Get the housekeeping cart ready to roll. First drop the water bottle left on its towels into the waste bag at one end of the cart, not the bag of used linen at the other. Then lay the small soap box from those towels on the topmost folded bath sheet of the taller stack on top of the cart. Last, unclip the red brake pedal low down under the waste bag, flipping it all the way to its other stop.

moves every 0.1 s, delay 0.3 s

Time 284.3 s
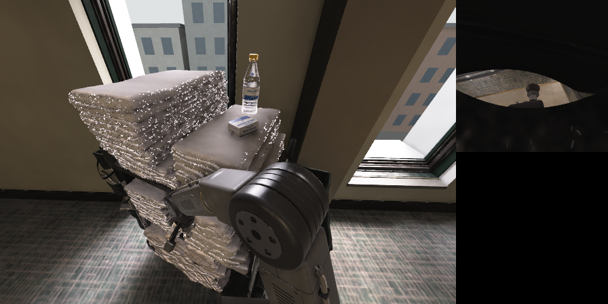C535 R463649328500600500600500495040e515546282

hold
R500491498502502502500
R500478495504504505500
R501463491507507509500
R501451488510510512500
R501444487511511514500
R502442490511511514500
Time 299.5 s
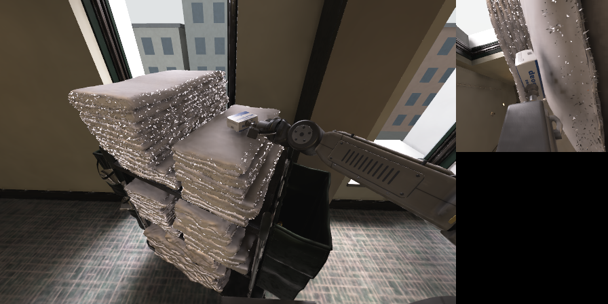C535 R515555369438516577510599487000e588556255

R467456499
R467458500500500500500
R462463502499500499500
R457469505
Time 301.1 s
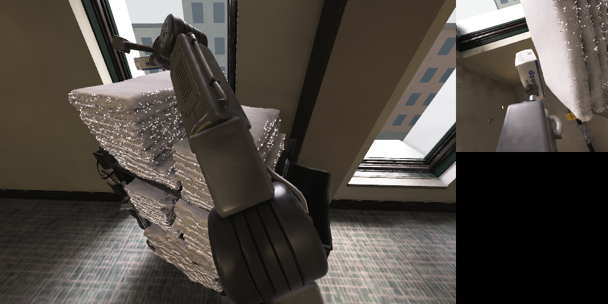C535 R445514381439522576514597482000e506547275

R490515504e491505500
R493511503
R497505502
R499501500
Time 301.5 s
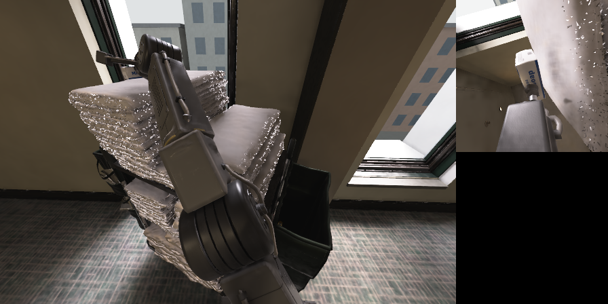C535 R432522386439522576514597482000e497553280

hold
hold
R501500500
R500503500
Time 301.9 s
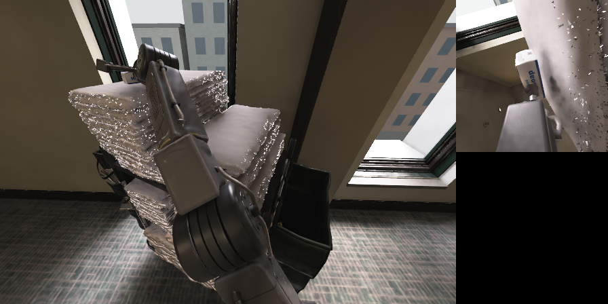C535 R430525387439522576514597482000e496554280

R500505500
R500505500
R500505500
R500505500
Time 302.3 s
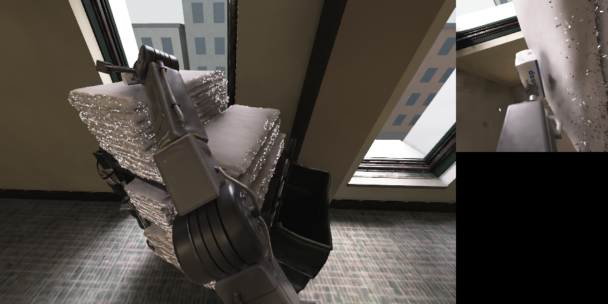C535 R430526387439522576514597483000e496553279

R500505499
R500507500
R500507501
R500507501
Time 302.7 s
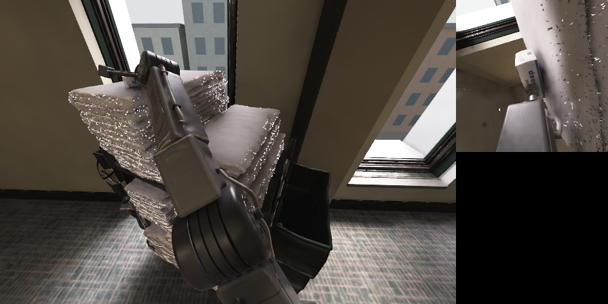C535 R430527387439522576514598483000e497553278

R500499501
hold
hold
hold
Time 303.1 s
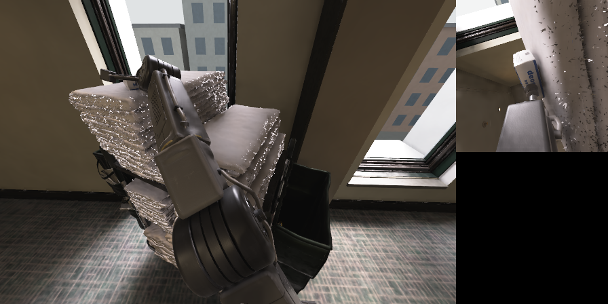C535 R431529386439521576513598483000e497552277

hold
hold
R500500500500500500530
hold
hold
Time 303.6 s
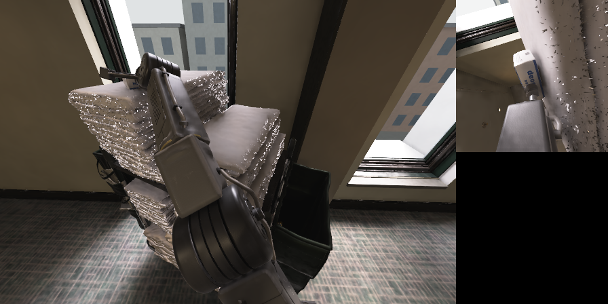C535 R431529387439522576514598483000e497552277

hold
hold
hold
R501499499
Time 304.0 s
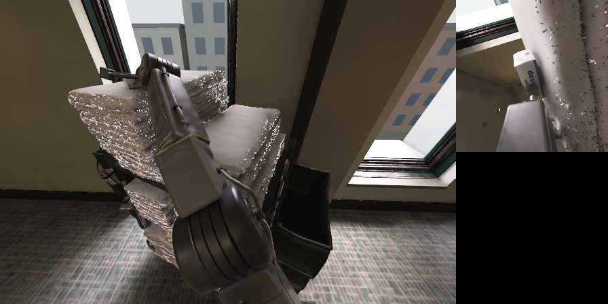C535 R430529387439522576514598483040e497552277

R503497496
R507492491
R511485486
R520481481
R532483475
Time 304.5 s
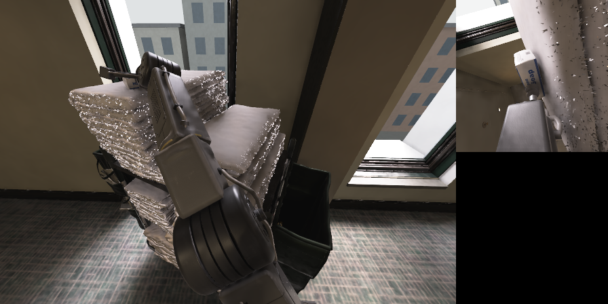C535 R431528386439522576514598483040e498552277

R537487474
R534494479
R529498484
R527500486499500499500e552490496
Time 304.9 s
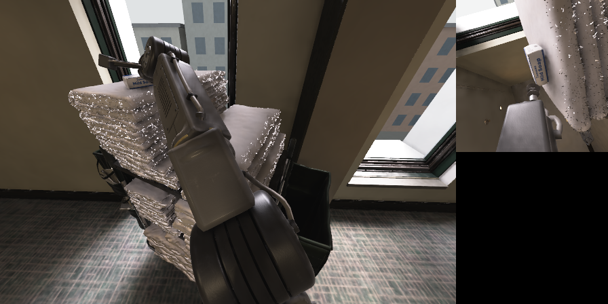C535 R438522379439522576514598483040e506546268

R523502490
R518502496
R515501496
R515499494
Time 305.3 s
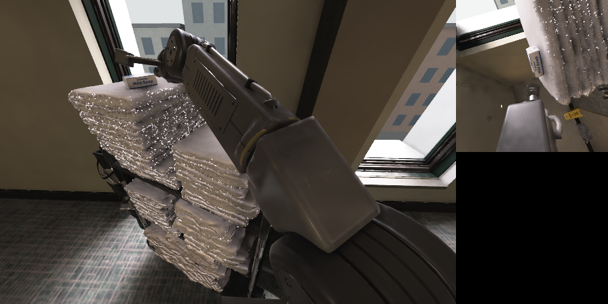C535 R454519369439523576514597482040e527539262

R516500494500501500500
R517501496500501500500
R529503498500502500500
R545506501500503500500
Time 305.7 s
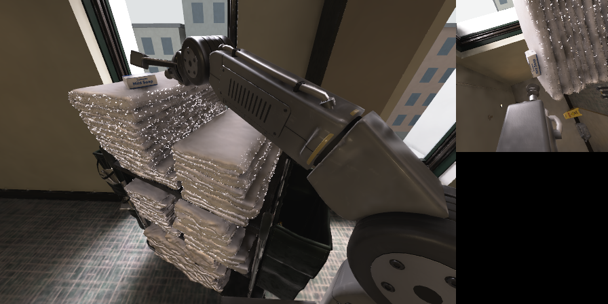C535 R461520367439523576514597482040e544539266

R552508507500504500500e536507495
R551509513500505499500e530508497
R549511516500506499500e525508497
R550511517500506500500
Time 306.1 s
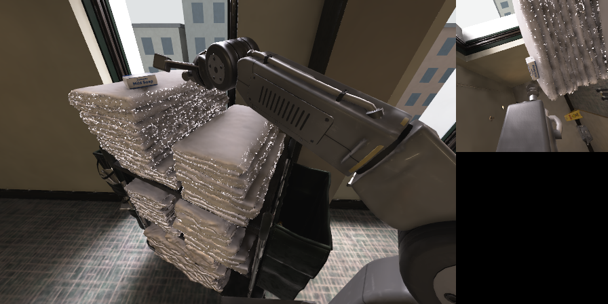C535 R475521366441522578513597482040e556541264

R551511517500505500500
R550511517500505500500
R549511517500506500500
R550511517499506500500e519510501
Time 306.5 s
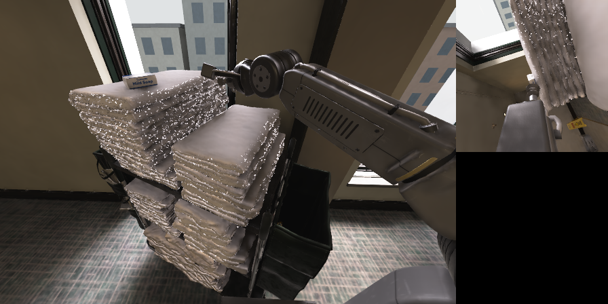C535 R498526372448522583512597481040e568545262

R550511517499505500500e521511504
R550511517500505500500e519511503
R549510517500506499500e516511503
R549510517500506500500
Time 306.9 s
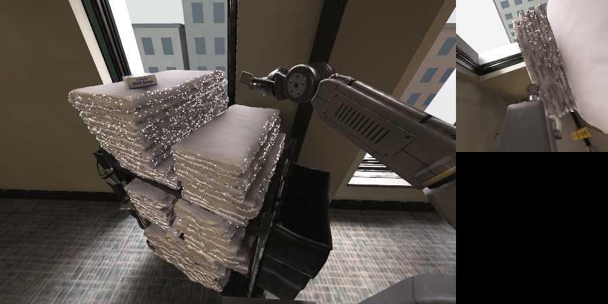C535 R520531379455523586510597480040e577549262

R547510516500505500500
R543509514500505500500
R534508511500504500500
R525506509500503500500
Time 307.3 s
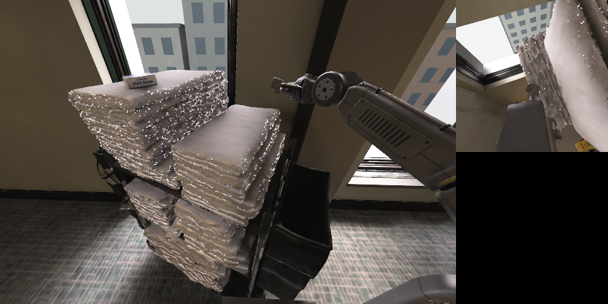C535 R543535387462523590509597479040e585554263

R515503505
R505501502
hold
R500500500
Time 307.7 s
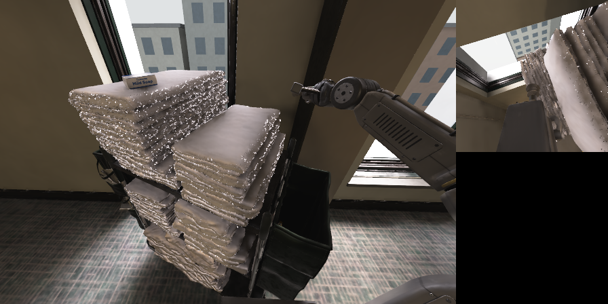C535 R558539392467523592508597479040e589557265

hold
B500496500
B500489500
B500479500
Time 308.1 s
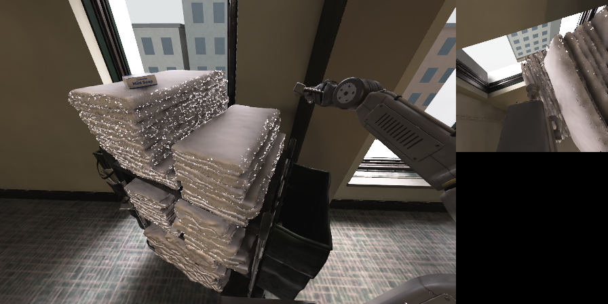C535 R560539392468523592508597479040e590558266

B500469500
B500461500
B500453500
B501447500
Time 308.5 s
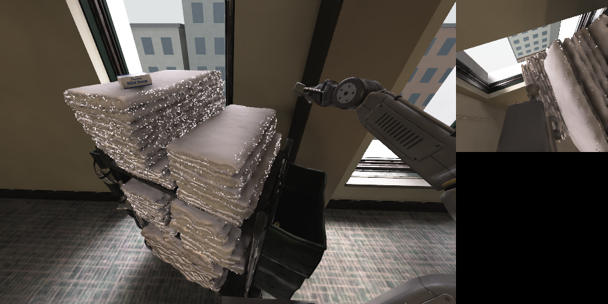C535 R560539392468523592508597479040e590558266

B501442500
B500438501
B500434501
B500433500
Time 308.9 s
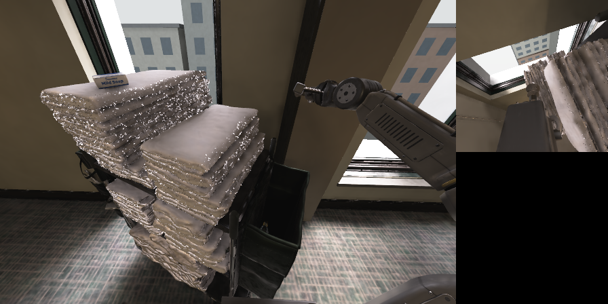C535 R560539392468523592508597479040e587558266

B500433500
B500435500
B500437500
B500441500
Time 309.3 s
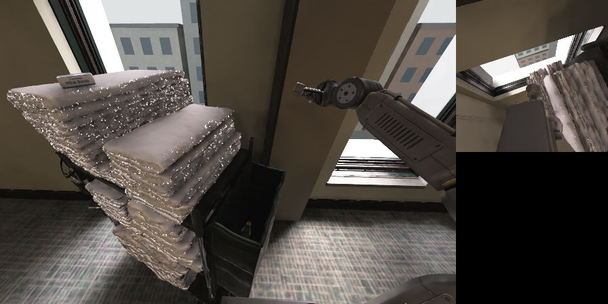C535 R560539392468523592507597479040e586558266

B500446500
B501453500
B501460500
B499468500
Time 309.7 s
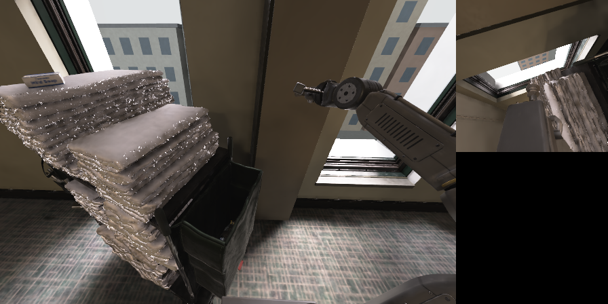C535 R560539392468523592507597479040e587558266

B499477500
B501486500
hold
hold
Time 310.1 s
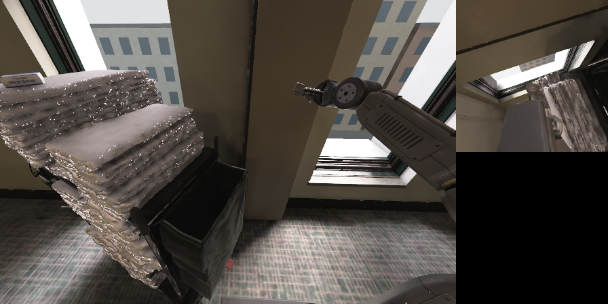C535 R560539392468523592507597479040e590558266

hold
hold
hold
hold
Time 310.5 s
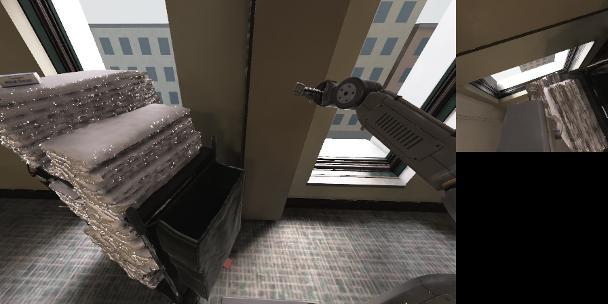C535 R560539392468523592508597479040e590558266

hold
hold
R500502500
R500508500e500509500
R500517500e500518500
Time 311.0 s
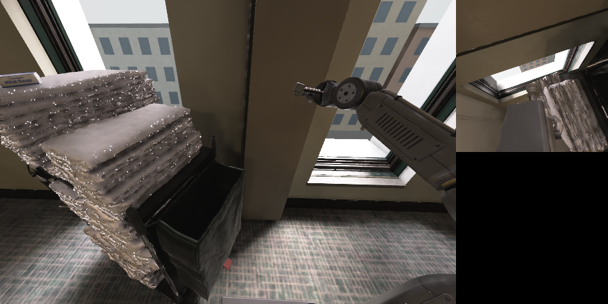C535 R560539392468523592508597479040e590558266

R500523500e500522500
R500526500e501522499
R500524500e501521499
R500521500e500520500
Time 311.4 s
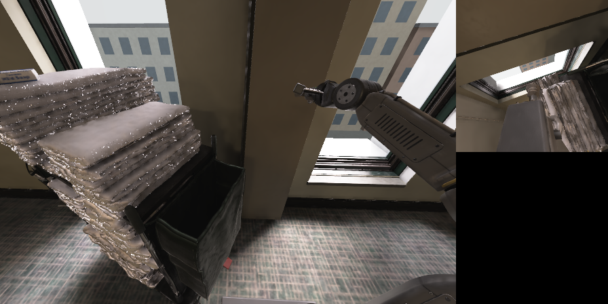C535 R560540392468523592508597479040e590558266

R500520500e500520500
R500519500e500520500
R500517500e499519501
R500513500e498519502
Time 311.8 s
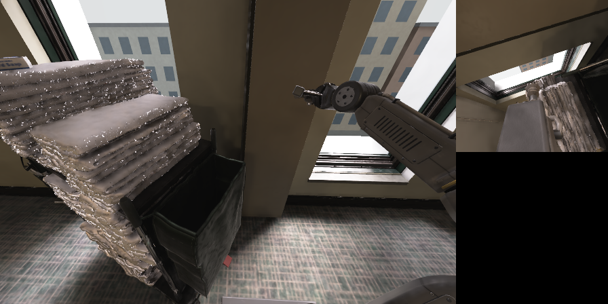C535 R560541392468523592508597479040e590559265

hold
hold
hold
hold
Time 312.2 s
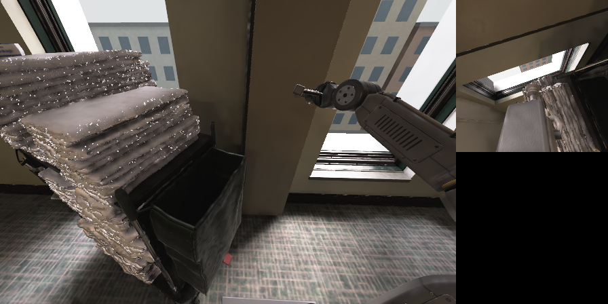C535 R560540392468523592507597479040e590558266

hold
hold
R500502500
R500505500e500505500
R500508500e500509500
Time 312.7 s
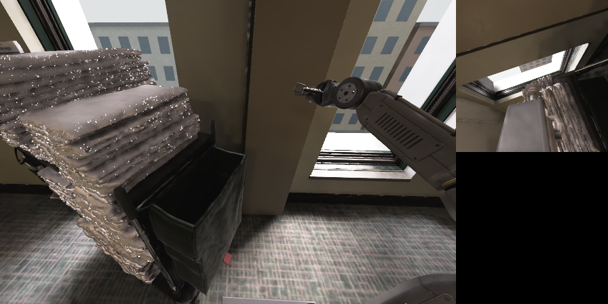C535 R560539392468523592508597479040e590558266

R500511500e500512500
R500514500e500514500
R500517500e500518500
R500520500e500520500
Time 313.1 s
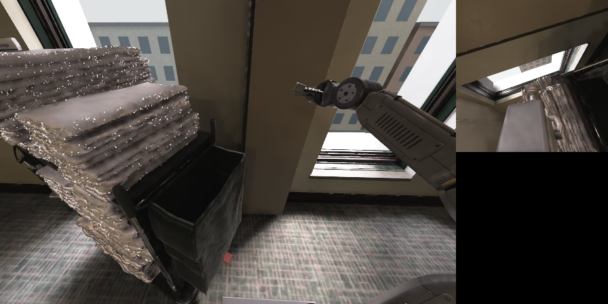C535 R560539392468523592508597479040e590557266

R500522500e500521499
R500525500e501521499
R500525500e501521499
R500523500e501521499
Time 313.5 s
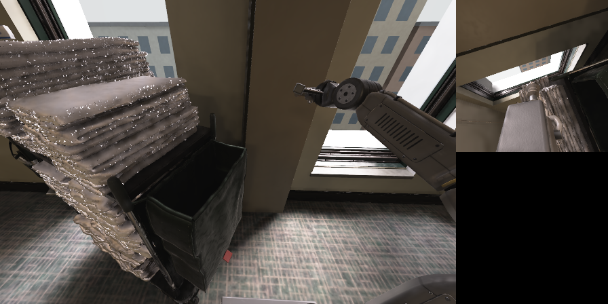C535 R560539392468523592508597479040e590558266

R500520500e500520500
R500519500e500520500
R500519500e500520500
R500519500e500520500
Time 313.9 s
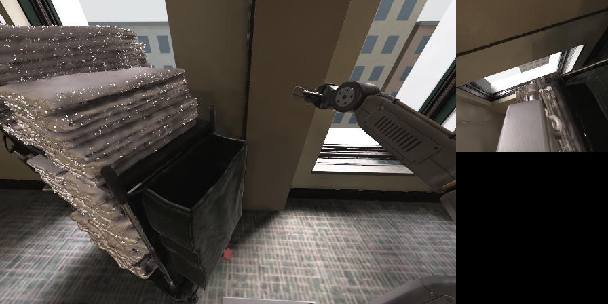C535 R560541392468523592508597479040e590557265

R500519500e500520500
R500521500e500520500
R500520500e500520500
R500519500e499520500
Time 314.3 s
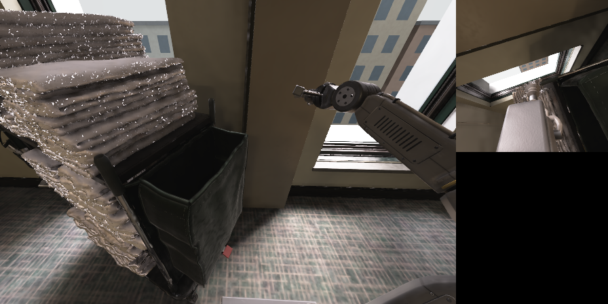C535 R560541392468523592508597479040e590558265

R500520500e499520500
R500520500e500521500
R500521500e501521500
R500521500e500520500
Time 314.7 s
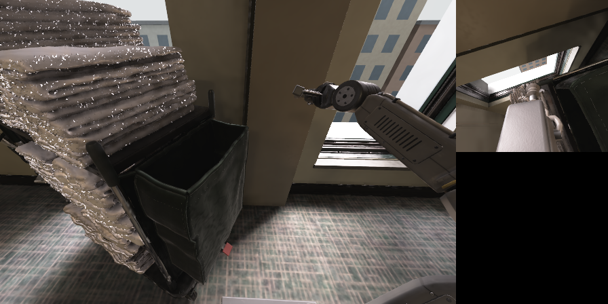C535 R560541392468523592507597479040e590557265

R500520500e500520500
R500519500e500520500
R500521500e500520500
R500521500e500520500
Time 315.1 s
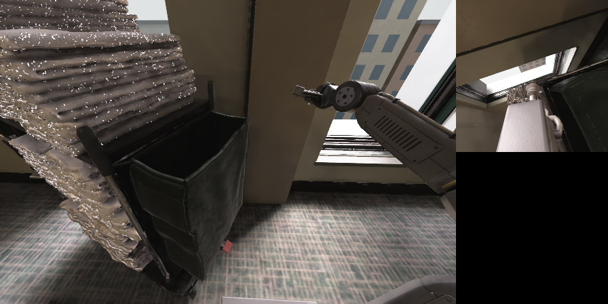C535 R560541392468523592507597479040e590557265

R500519500e500520500
R500518500e500520500
R500520500e500520500
R500521500e500520500
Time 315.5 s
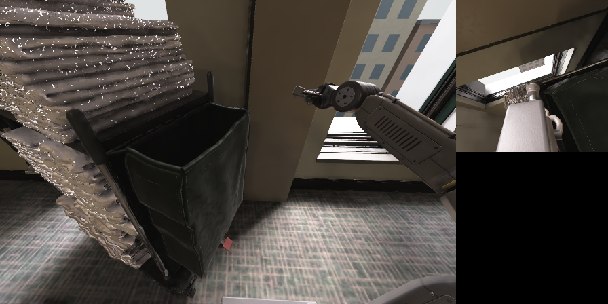C535 R560541392468523592508597479040e590557265

R500521500e500520500
R500519500e500520500
R500519500e500520500
R500520500e500520500
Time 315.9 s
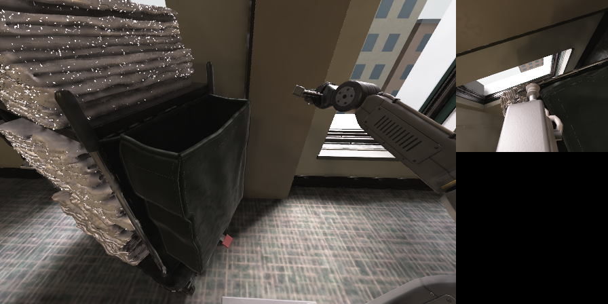C535 R560541392468523592508597479040e590557265

R500520500e500520500
R500520500e500520500
R500520500e500520500
R500520500e500520500
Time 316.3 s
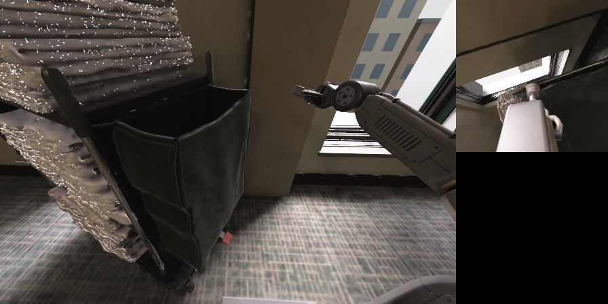C535 R560541392468523592508597479040e590557265

R500520500e500520500
R500520500e500520500
R500520500e500520500
R500520500e500520500
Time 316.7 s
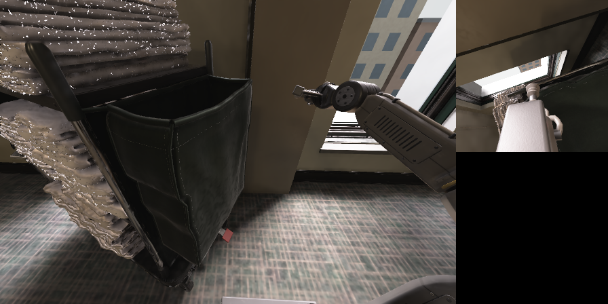C535 R560541392468523592508597479040e590557265

R500519500e500520500
R500517500e499519501
R500514500e498519501
R500511500e499515501
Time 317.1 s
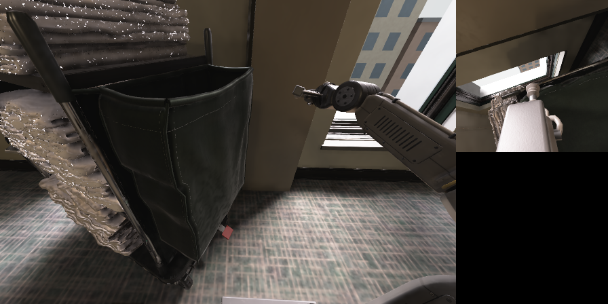C535 R560541392468523592508597479040e590558265

R500508500e500509500
R500505500e500504500
hold
hold
